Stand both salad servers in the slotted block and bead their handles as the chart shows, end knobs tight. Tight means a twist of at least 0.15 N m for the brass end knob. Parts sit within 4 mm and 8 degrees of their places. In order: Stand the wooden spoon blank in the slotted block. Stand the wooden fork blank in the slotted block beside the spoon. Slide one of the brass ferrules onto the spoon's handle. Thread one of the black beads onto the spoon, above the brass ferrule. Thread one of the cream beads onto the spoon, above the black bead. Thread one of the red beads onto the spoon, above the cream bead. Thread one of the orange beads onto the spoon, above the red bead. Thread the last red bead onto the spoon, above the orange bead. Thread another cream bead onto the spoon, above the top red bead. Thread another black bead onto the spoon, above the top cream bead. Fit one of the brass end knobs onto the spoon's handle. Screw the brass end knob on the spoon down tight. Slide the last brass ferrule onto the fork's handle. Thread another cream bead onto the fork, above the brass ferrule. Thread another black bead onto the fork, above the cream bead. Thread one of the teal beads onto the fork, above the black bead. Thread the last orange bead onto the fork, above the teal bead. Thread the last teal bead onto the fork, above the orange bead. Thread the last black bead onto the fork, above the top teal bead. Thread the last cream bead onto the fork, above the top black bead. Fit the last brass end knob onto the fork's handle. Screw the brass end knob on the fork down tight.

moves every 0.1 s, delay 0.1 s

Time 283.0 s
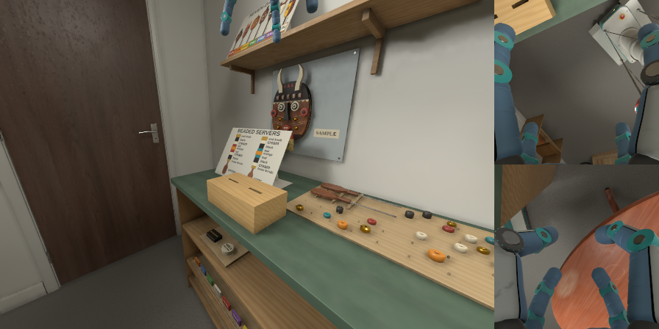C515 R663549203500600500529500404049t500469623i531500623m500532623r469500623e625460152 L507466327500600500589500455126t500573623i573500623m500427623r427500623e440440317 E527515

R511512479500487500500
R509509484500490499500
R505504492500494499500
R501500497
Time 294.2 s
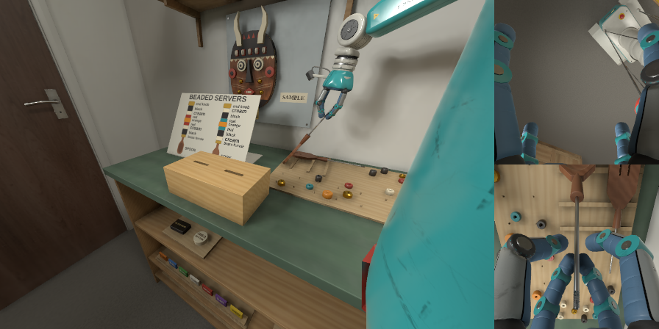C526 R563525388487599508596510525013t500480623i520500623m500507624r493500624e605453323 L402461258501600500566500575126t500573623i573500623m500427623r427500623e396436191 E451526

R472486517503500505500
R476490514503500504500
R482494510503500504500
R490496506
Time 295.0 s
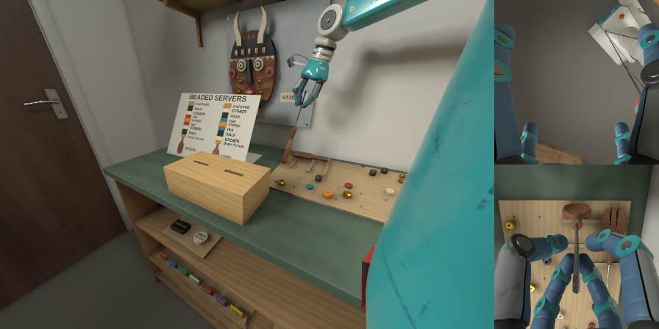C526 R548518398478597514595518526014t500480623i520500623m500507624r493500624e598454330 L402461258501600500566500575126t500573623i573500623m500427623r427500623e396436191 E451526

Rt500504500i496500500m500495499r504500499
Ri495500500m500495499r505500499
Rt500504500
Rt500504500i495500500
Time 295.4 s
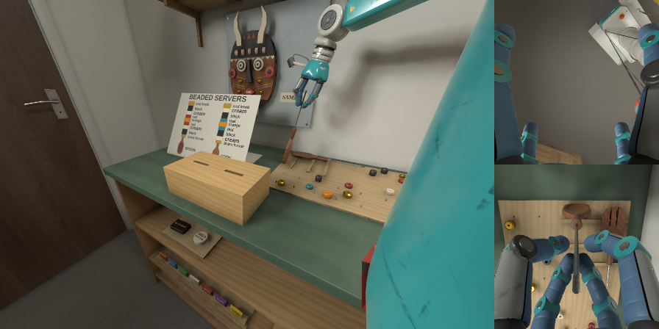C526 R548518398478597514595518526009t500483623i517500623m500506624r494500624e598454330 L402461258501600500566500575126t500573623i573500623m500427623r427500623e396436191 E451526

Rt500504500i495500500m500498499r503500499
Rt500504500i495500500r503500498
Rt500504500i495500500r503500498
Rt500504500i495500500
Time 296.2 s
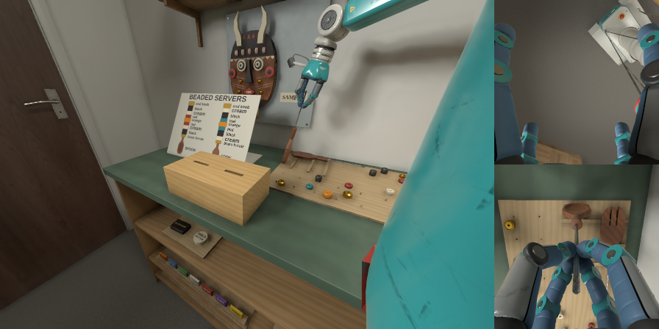C526 R548518398478597514595518526001t500491624i509500625m500506624r494500624e598454330 L402461258501600500566500575126t500573623i573500623m500427623r427500623e396436191 E451526

Rt500512492i481500486m500479486r520500486
Rt500512492m500478485r521500485
Rr521500486
Rm500480486
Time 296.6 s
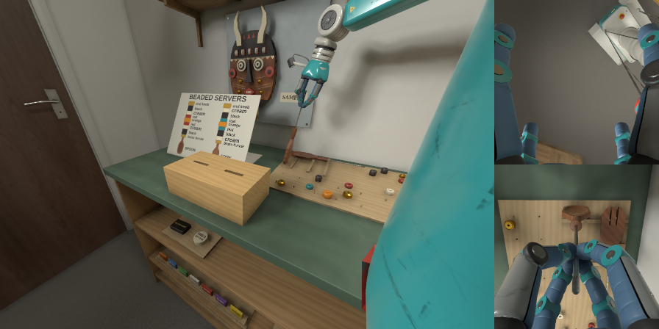C526 R548519398478597513595518526000t500492622i507500623m500504623r495500623e598454330 L402461258501600500566500575126t500573623i573500623m500427623r427500623e396436191 E451526

Rm500479486
hold
hold
R499490498500500499500
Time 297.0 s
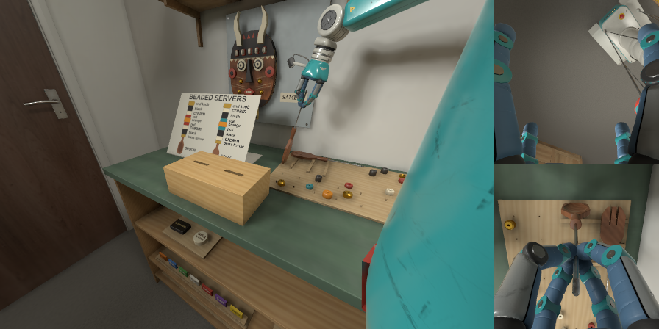C526 R548519398478597513595518526000t500492622i507500623m500504623r495500623e598454330 L402461258501600500566500575126t500573623i573500623m500427623r427500623e396436191 E451526

R497481497499500498500
R491476495499500498500
R486476493499499498500
R487483493499494498500
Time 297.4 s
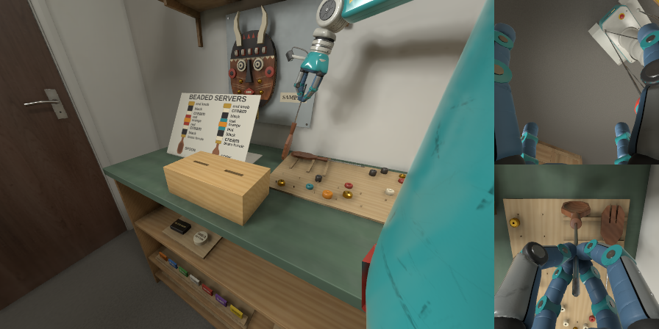C526 R546513397480597512595516526000t500492622i507500622m500504623r495500623e598454331 L402461258501600500566500575126t500573623i573500623m500427623r427500623e396436191 E451526

R490490494498488498500
R485490492498485498500
R477487489499485498500
R473485486500485497500
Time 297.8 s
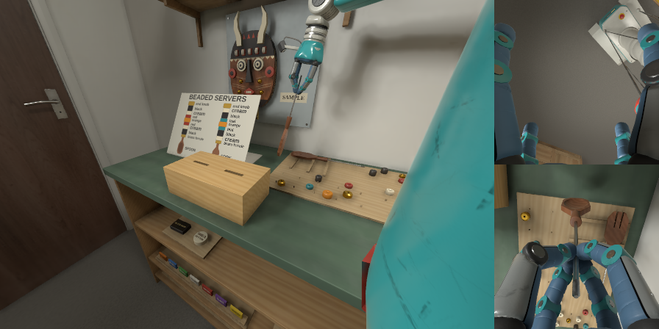C526 R540507394482598507591514539000t500492622i507500622m500504624r495500624e594453333 L402461258501600500566500575126t500573623i573500623m500427623r427500623e395436191 E451526

R472484486500485497500
R473485486499485498500
R472486485499485498500e483495508
R471486485500485498500e481494508
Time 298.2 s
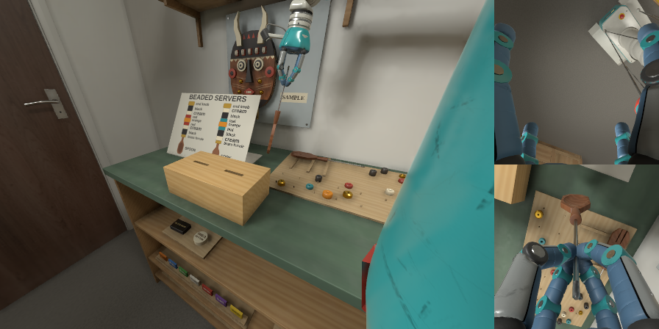C526 R528501388485599503580511559000t500492622i507500622m500504624r495500624e589453336 L402461258501600500566500575126t500573623i573500623m500427623r427500623e396436191 E451526

R471486485500485497500
R471488485500485497500
R471489485500485498500i483499489
R471490485500485498500
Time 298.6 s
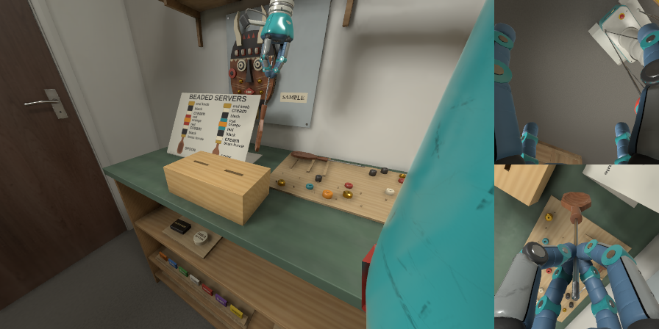C526 R515496382488599500565508575000t500492622i507500622m500504624r495500624e580451340 L402461258501600500566500575126t500573623i573500623m500427623r427500623e396436191 E451526

R471491485500485498500
R472493485501485498500
R473494486501485498500
R473495486501485497500
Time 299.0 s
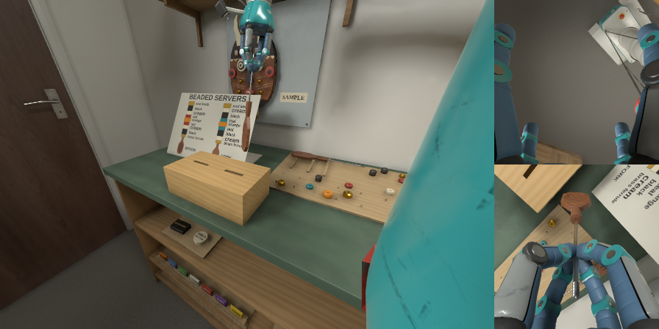C526 R502493375492600498547506588000t500492622i507500622m500504624r495500624e570450343 L402461258501600500566500575126t500573623i573500623m500427623r427500623e396436191 E451526

R473496486501486497500i483499489e474495503
R472496485501486498500i483499489m500480486
R472497485501485499500i483499489
R472498485502485498500i483499489m500479485
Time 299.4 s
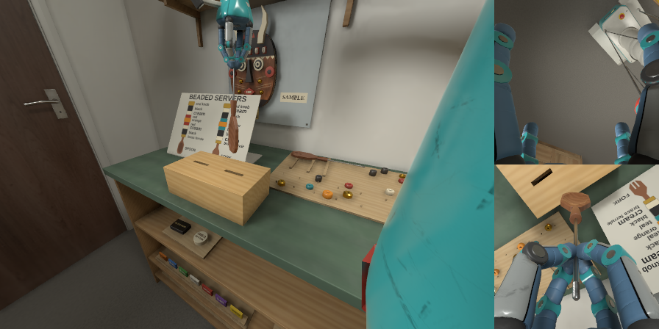C526 R489492369497600498524503597000t500492622i507500622m500504624r495500624e556448345 L402461258501600500566500575126t500573623i573500623m500427623r427500623e396436191 E451526

R471498485502485498500i483498489
R470498484502485498500i483498489m500480486
R471498484502485498500i483498489m500479485
R472498485502486499500i483498489
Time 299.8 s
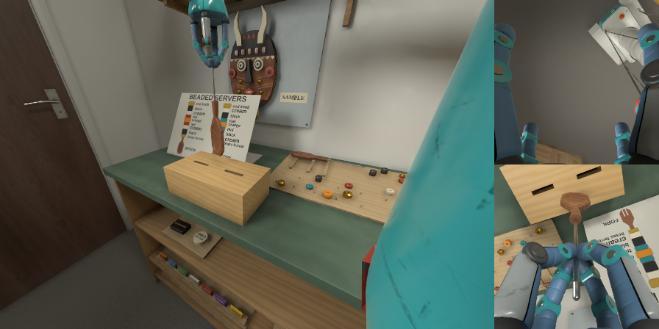C526 R477492363500600500504500600000t500492622i507500622m500504624r495500624e547448345 L402461258501600500566500575126t500573623i573500623m500427623r427500623e396436191 E451526

R474498486502487499500i483498489
R477498487502488499500i483498489m500480486
R480498489502490499500i483498489
R485498491502492499500i483498489
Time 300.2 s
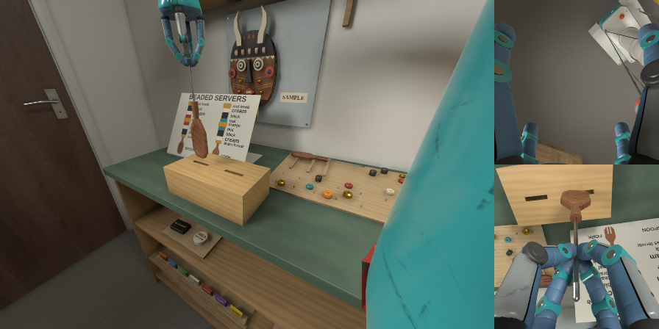C526 R465492357502600504482497598000t500492622i507500622m500504624r495500624e533448343 L402461258501600500566500575126t500573623i573500623m500427623r427500623e396436191 E451526

R490498494502494499500i484498489m500479485
R495499496t500511494i483498490m500480486
Ri483498490
Ri484498489
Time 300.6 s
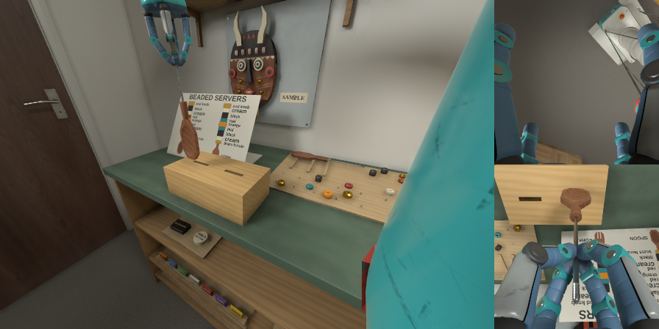C526 R460492355503600506475495597000t500492622i507500622m500504624r495500624e530448342 L402461258501600500566500575126t500573623i573500623m500427623r427500623e396436191 E451526

Ri483498489
Ri483498489
Ri484498489
R503499502i484498489
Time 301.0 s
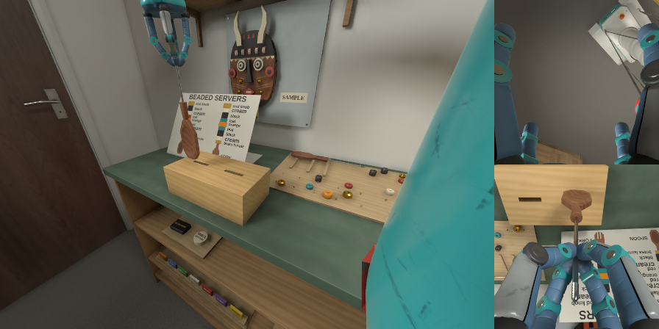C526 R460492355503600506475495597000t500491622i507500622m500504623r495500624e530448342 L402461258501600500566500575126t500573623i573500623m500427623r427500623e396436191 E451526

R505501506501499499500t500512493i484498490
R507503510501498499500i484498490e504500501
R508504512500497500500i484498490e506500502
R509504513500498500500i484497490
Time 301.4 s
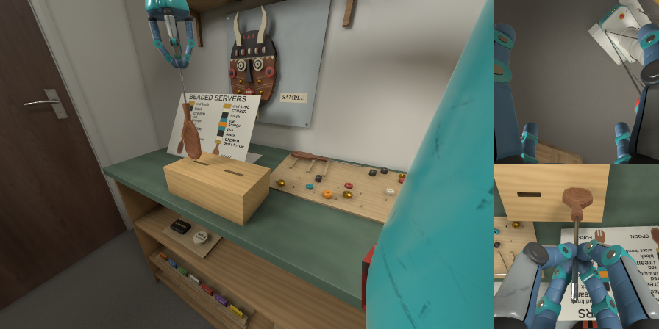C526 R462493357504600507474495596000t500492622i507500622m500504624r495500624e531448342 L402461258501600500566500575126t500573623i573500623m500427623r427500623e396436191 E451526

R509505513500498500500i484497490
R508505513500498500500i484497490
R508504513500497500500i484497490
R508503511i484497490m500479485
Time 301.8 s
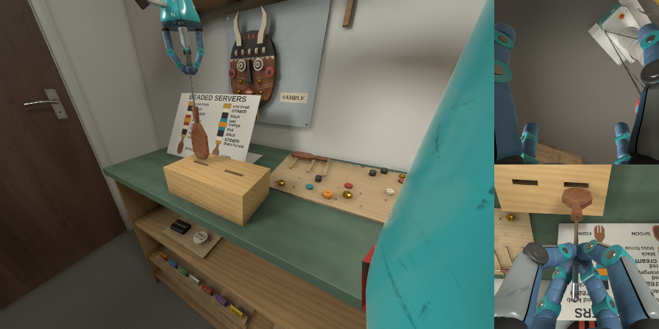C526 R465496363504600507471495595000t500492622i507500622m500504624r495500624e534450343 L402461258501600500566500575126t500573623i573500623m500427623r427500623e396436191 E451526

R507503509501498499500i484497490m500480486
R505504506i484497490
R502505502i484497490
R500504498i484497490
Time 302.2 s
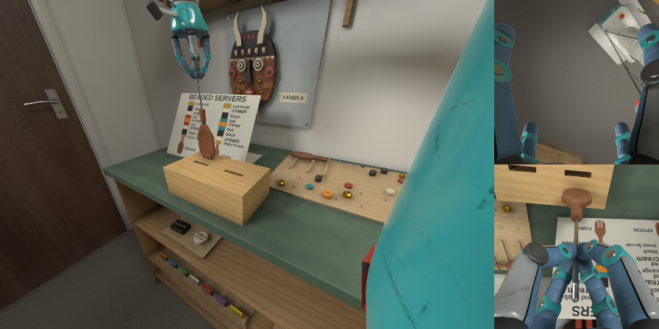C526 R468498368504600507468494594000t500492622i507500622m500504623r495500624e535451344 L402461258501600500566500575126t500573623i573500623m500427623r427500623e396436191 E451526

R499504496i484497490
R497504493501500499500i484497490
R495504490i484497490
R493503488501500499500i485497490
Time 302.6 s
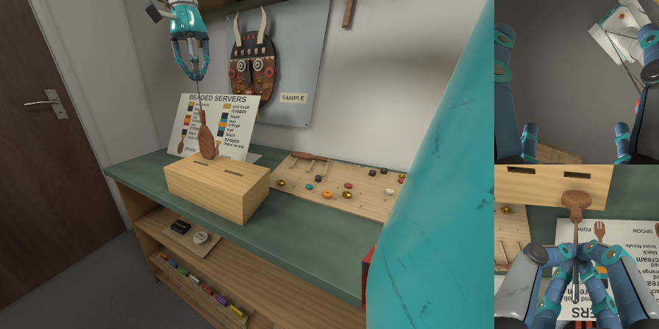C526 R467499367504600508468493594000t500492622i507500622m500504623r495500623e535451344 L402461258501600500566500575126t500573623i573500623m500427623r427500623e395436191 E451526

R493504487i485497491m500480486
R494504487501500499500i485497491
R494504487501500499500i485497491
R493504487501500499500i485497491
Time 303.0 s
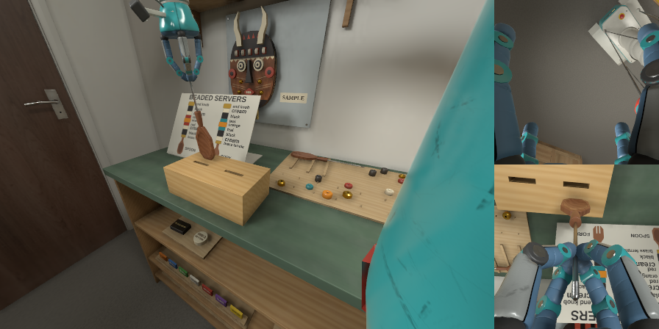C526 R464500361505599510467492594000t500491622i507500622m500504623r495500623e532451343 L402461258501600500566500575126t500573623i573500623m500427623r427500623e395436191 E451526

R493504487501500499500i485496491
R494504488i485496491
R495502490t499512492i486496491r522500485
R496501491i486496492
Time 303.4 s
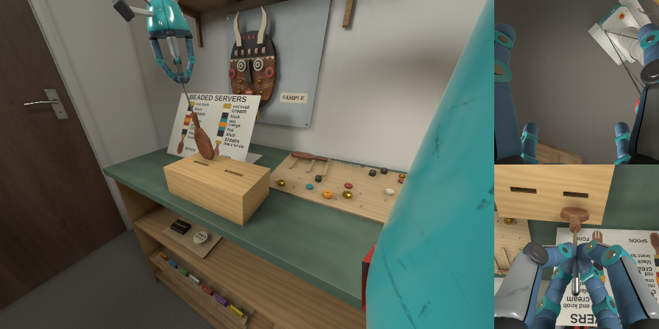C526 R461501356506599511467492594000t500491622i507500622m500504623r494500624e529451342 L402461258501600500566500575126t500573623i573500623m500427623r427500623e396436191 E451526

R497500492i486496492
R498499494i486496492
Rt499512493i486496491
Rt499513493i486496491
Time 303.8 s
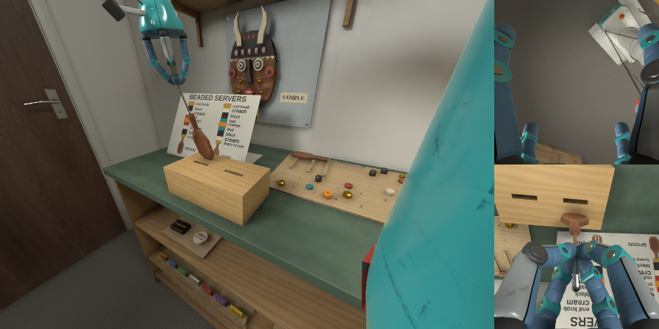C526 R459501353506599511467492594000t500491622i507500622m500504623r494500624e528451342 L402461258501600500566500575126t500573623i573500623m500427623r427500623e396436191 E451526

Rt499513492i486496491
Rt499513492i486496491
R500499498t499513492i486496492
R499499497500498501500t499513492i486496492
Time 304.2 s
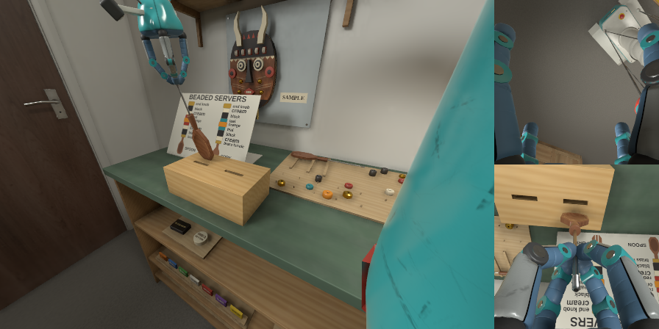C526 R459501353506599511467492594000t500491622i507500622m500504623r494500624e528451342 L402461258501600500566500575126t500573623i573500623m500427623r427500623e396436191 E451526

R499499496t499513492i486496492
R499498495500499500500t499513492i486496491
R498498494t499513492i486495491
R497498494t499513492i486495491
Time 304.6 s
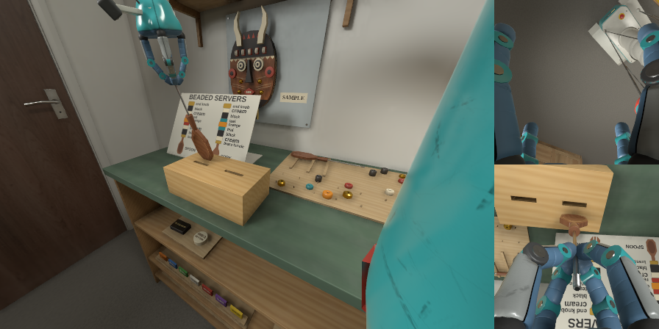C526 R458501352506599511466492593000t500491622i507500622m500504623r494500624e528451342 L402461258501600500566500575126t500573623i573500623m500427623r427500623e396436191 E451526

R497499494t499513492i486495492
R498499494t499513492i486495492
R498498494t499513492i486495492
R498498494t499513492i486495492
